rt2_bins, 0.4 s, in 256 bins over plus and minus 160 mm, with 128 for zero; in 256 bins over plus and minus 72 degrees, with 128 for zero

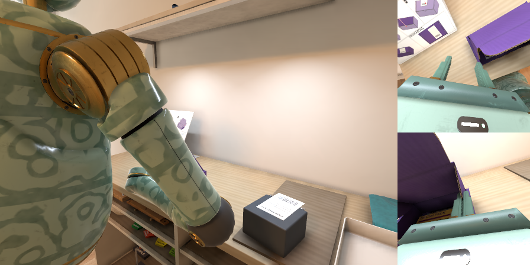R 469 -70 97, 99 -7 -14, -8 -100 -4, 2. L 458 175 196, 52 -7 -85, -61 -73 -31, 56. Base. Camera -89 -533 394, 78 58 -21, 59 -80 -1

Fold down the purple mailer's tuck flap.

0 128 128 128 128 128 128 255 141 108 162 144 153 89 126 128 128 128
